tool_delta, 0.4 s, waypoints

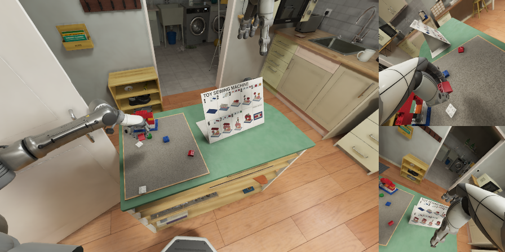R 168 145 442, 0 100 0, -11 0 99, 104, tips 9 -10 133, 25 112 135, 6 113 135, -11 113 131. L -248 605 479, 0 100 -1, -89 0 -45, 26, tips 15 -29 134, 26 -70 135, 7 -71 135, -11 -47 60. Base. Camera 735, 0 74 67, 100 0 0

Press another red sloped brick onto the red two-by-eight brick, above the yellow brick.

R500500500m500500500 L438464471500499444485t503470489i498515495m498514495r500500500 B500500500
